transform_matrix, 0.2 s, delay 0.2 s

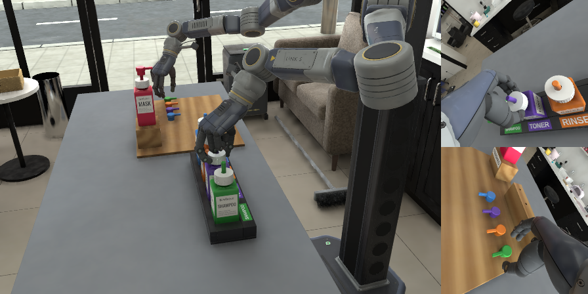R 494 -526 57, 0 0 -100, 74 68 0, 53, tips 15 13 124, 24 81 125, 6 81 125, -10 40 66, -22 39 59. L 477 189 146, -1 0 -100, -98 -18 0, 34, tips 16 -22 124, 23 -72 125, 5 -71 125, -10 -40 62, -21 -39 56. Base. Camera 683 1043 627, -22 -86 -46, -96 26 -3
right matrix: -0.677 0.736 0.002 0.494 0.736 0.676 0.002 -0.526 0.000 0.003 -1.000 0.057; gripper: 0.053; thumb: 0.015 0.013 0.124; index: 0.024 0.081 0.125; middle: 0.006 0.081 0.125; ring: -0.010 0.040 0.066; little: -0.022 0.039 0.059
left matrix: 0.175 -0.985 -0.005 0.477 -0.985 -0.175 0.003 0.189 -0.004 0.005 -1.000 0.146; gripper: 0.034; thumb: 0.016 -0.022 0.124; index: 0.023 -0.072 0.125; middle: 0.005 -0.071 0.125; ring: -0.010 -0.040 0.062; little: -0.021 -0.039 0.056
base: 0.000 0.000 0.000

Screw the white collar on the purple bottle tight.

right matrix: -0.676 0.736 0.002 0.495 0.736 0.676 0.002 -0.525 0.000 0.002 -1.000 0.057; index: 0.024 0.080 0.125; little: -0.021 0.039 0.059
left matrix: -0.499 -0.867 -0.009 0.476 -0.867 0.499 0.000 0.188 0.004 0.008 -1.000 0.145; gripper: 0.019; thumb: 0.018 -0.050 0.115; index: 0.022 -0.055 0.121; middle: 0.006 -0.056 0.120; ring: -0.010 -0.040 0.058; little: -0.021 -0.039 0.054
